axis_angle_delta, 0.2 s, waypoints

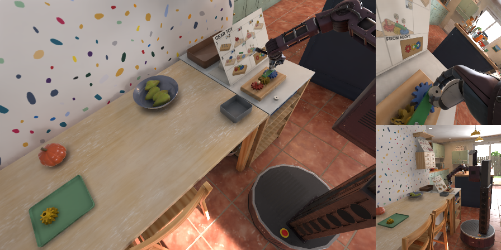R 569 -219 100, 0 0 -100, 21 -98 0, 21, tips 13 23 104, 20 56 105, 5 56 105, -8 34 55, -18 33 49. Base. Camera 54 605 809, 54 -25 -81, -55 -83 -11

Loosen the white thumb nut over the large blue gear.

position: 0.0 -0.1 0.0; rotation: 0.01 0.01 1.00 26.4; gripper: 0.5; thumb: 0.1 1.2 -0.4; index: -0.1 -0.5 -0.1; middle: 0.0 -0.6 -0.2; ring: 0.0 0.0 -0.2; little: 0.1 0.0 -0.2
base: 0.0 0.0 0.0
